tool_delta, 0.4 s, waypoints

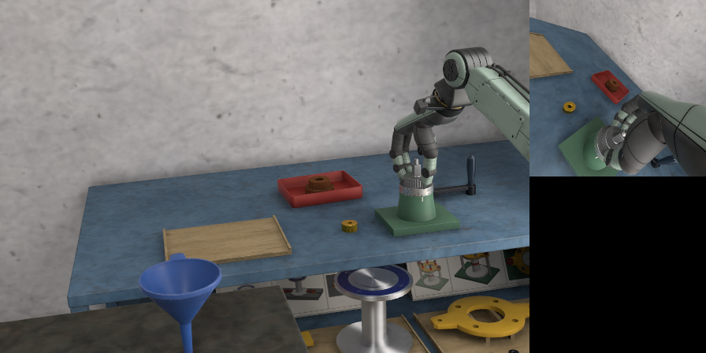R 276 478 1394, 0 100 0, -45 0 89, 41, tips 20 24 149, 31 83 150, 8 84 150, -14 52 67. Camera 584, -2 32 95, 100 6 0

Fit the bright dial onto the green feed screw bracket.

R500499500499500500502t500499500i500501500m500501500r500500500
